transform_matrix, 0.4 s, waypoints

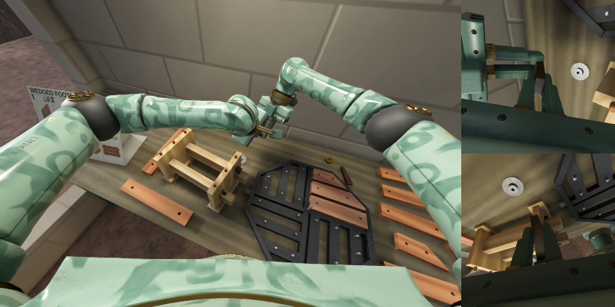R 536 -107 198, -30 32 -90, -68 -73 -3, 15. L 510 -80 229, 54 -35 -76, -55 54 -64, 11. Base. Camera 119 2 616, 61 2 -80, 3 -100 0
right matrix: 0.666 -0.683 -0.301 0.536 -0.603 -0.730 0.322 -0.107 -0.440 -0.033 -0.897 0.198; gripper: 0.015
left matrix: -0.634 -0.550 0.544 0.510 -0.767 0.539 -0.349 -0.080 -0.101 -0.638 -0.763 0.229; gripper: 0.011
base: 0.000 0.000 0.000

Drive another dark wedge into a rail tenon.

right matrix: 0.669 -0.682 -0.295 0.538 -0.602 -0.731 0.322 -0.108 -0.435 -0.038 -0.900 0.201; gripper: 0.040
left matrix: -0.646 -0.545 0.535 0.511 -0.758 0.545 -0.359 -0.080 -0.096 -0.637 -0.765 0.229; gripper: 0.000
